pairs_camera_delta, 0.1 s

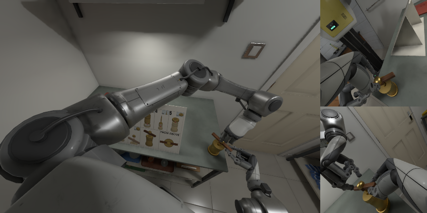R 360 220 548, -53 -41 74, 84 -40 37, 5, tips 16 33 134, 18 60 136, 7 49 67, -11 46 60. L 330 159 546, 0 68 73, 81 -43 41, 19, tips 14 -26 134, 16 -75 136, 7 -48 81, -11 -43 71. Base. Head 32 47. Camera 684, 0 -68 -73

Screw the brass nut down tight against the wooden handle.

R: position x=+0 y=+0 z=+0 rotation rx=+0.1 ry=+0.0 rz=-0.1 grip=-5 thumb thumb_x=+1 thumb_y=+18 thumb_z=-5 index index_x=+1 index_y=-15 index_z=-6 middle middle_x=+0 middle_y=+0 middle_z=+0 ring ring_x=+0 ring_y=+0 ring_z=+0 | L: position x=+1 y=+3 z=+0 rotation rx=+0.0 ry=-0.8 rz=-1.5 thumb thumb_x=+0 thumb_y=+0 thumb_z=+0 index index_x=+0 index_y=+0 index_z=+0 middle middle_x=+0 middle_y=+0 middle_z=+0 ring ring_x=+0 ring_y=+0 ring_z=+0 | base forward=+0 left=+0 turn_left=+0.0
